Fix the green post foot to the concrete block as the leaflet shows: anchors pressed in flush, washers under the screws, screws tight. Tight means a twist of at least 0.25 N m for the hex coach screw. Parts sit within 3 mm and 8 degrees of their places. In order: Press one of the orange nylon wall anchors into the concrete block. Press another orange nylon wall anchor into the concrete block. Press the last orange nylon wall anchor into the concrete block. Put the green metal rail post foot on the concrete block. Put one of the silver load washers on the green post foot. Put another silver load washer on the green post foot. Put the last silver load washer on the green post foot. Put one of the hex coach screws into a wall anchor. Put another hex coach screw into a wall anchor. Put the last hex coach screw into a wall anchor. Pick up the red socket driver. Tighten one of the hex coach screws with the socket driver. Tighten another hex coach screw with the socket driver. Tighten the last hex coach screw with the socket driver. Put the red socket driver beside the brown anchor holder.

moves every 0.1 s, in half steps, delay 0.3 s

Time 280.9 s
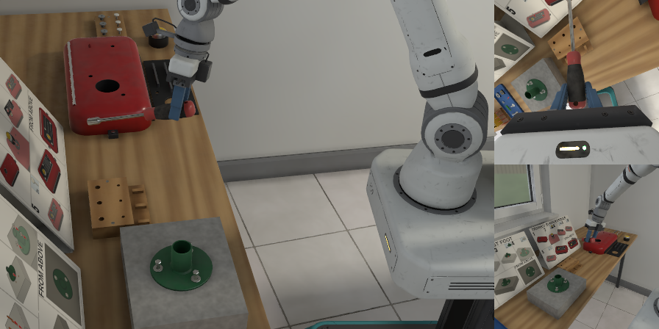C539 R476707544485596478521525594032e560598537

R503478460475524482500
R502480462476524480500
R502480462476524480500
R503480460476522478500
R505480460476522478500
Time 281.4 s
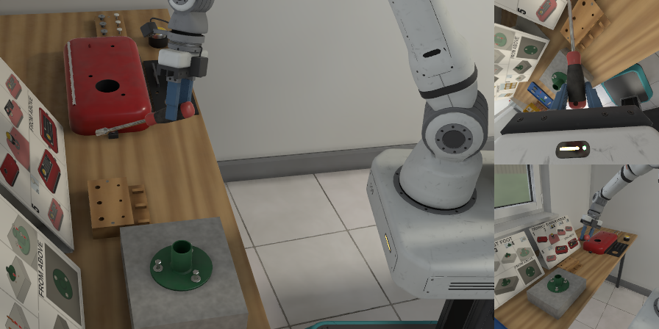C539 R477701533494591460546539580032e558598536

R502480462476522476500
R502480462476522476500
R502480462479520475500
R504480462479520473500
R504478462479518473500
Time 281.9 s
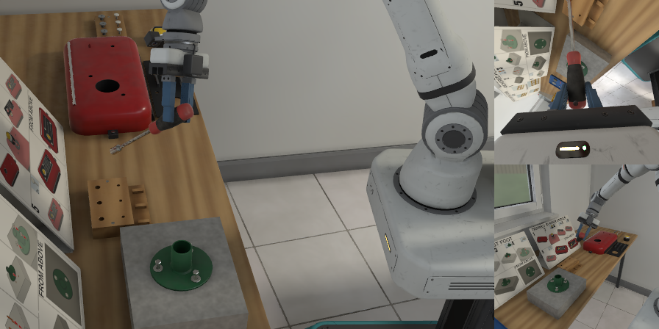C539 R478696523501582442568542560032e555600537

R502478462479518473500
R502478462479518473500
R502478462480516471500
R504478464480516469500
R504478464480514469500
